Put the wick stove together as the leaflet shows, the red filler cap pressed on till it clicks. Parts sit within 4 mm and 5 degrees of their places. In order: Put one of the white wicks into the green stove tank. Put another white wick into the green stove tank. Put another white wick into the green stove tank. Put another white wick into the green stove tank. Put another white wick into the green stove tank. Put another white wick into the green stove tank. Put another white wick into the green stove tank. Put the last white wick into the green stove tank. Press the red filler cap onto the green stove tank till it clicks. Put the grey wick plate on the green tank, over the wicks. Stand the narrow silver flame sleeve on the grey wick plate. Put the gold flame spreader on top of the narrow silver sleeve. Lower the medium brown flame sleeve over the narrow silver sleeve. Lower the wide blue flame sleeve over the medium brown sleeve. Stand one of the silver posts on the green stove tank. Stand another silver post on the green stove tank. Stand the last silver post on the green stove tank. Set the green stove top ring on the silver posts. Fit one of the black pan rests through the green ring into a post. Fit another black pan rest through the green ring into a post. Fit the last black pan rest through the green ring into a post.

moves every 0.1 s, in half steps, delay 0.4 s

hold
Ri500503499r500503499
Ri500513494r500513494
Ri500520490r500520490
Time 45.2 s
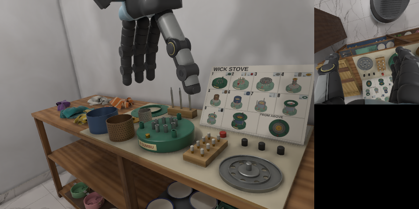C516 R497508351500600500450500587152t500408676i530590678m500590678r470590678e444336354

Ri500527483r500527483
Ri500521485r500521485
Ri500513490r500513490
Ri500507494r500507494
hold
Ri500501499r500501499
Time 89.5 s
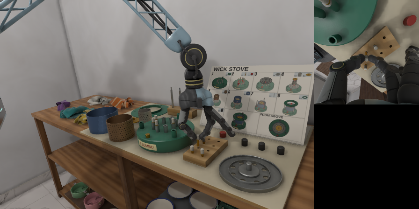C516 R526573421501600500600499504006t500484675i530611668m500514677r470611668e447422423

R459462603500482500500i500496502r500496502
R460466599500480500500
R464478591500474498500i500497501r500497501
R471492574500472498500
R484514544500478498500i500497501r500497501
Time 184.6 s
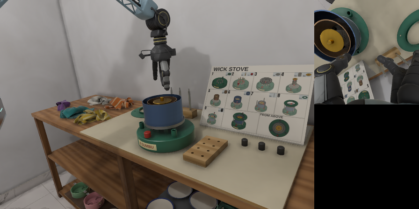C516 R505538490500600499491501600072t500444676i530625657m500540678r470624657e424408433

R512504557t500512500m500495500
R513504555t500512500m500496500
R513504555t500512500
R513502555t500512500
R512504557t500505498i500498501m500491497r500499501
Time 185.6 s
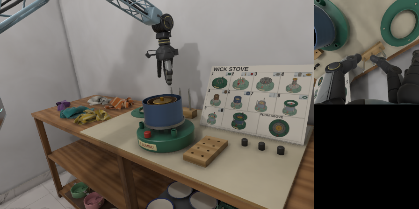C516 R511540520500600499491501600021t500473675i530623658m500517677r470625657e430430450

R511512551502500500500t500500501
R510516544m500502500
R507522528t500501500
R504524513
R502520502
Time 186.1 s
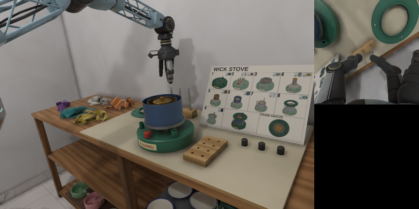C516 R514541533500600499491501600021t500475676i530625657m500520678r470625657e433441455

R500512500
hold
R500502500
R500500498
hold
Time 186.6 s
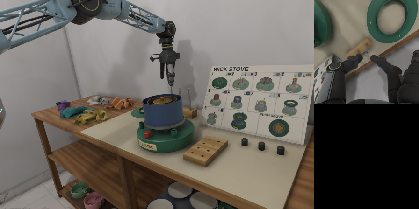C516 R515546538500600500491500600021t500476676i530624657m500521678r470625657e436452459

hold
R498508500
R498522500
R498536500
R500542500
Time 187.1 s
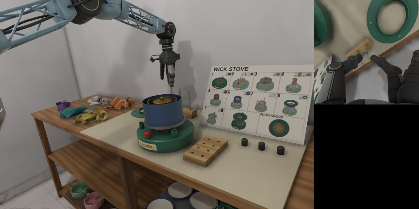C516 R515547538500600500491500600021t500476676i530624657m500521678r470625657e436451459

R500540498
R500532498
R500516500
hold
hold
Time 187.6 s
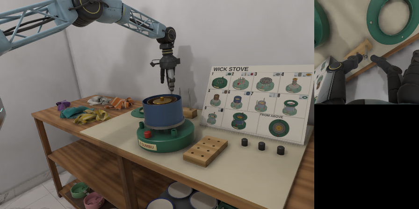C516 R515555538500600500491500600021t500476676i530624657m500521678r470625657e436455460

hold
Rt500503500m500497500
Rt500505500m500496500
Rm500496500
Rt500505500m500496500
Rt500505500m500496500
Rt500505500m500496500
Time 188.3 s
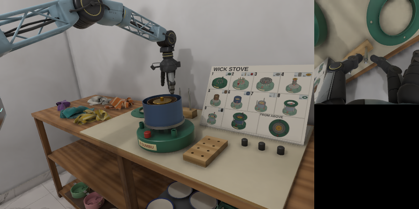C516 R515558538500600500491500600017t500479676i530624657m500519678r470625657e437456460

Rt500501500m500499500
Rt500505498i500497502m500491497r500498502
Rt500510495i500493506m500483492r500494505
Rt500513494i500492506m500479490r500491508
R500492498i500492506r500492506
R500476498t500513495i500492506m500479491r500492506
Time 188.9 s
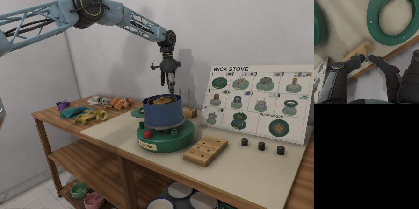C516 R515557538500600500491500600009t500483676i530624657m500516678r470625657e437456460

R500450500i500492505r500492506
R500424500i500492505r500492505
R494410489500504500500i500492505r500492505e480444488
R483408469502506500500t500513494i500492505e469414480
R469418448502508500500i500492505r500494503e454390472
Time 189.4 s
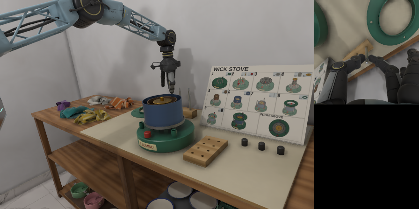C516 R515555538500600500491500600006t500485675i530613666m500514677r470613666e436453459

R456432427500506500500i500492504e448382462
R450446416500506500500r500495502e445382456
R447452411500506500500i500496502r500495502
R447454409500506502500r500495502
R445454407498506502500
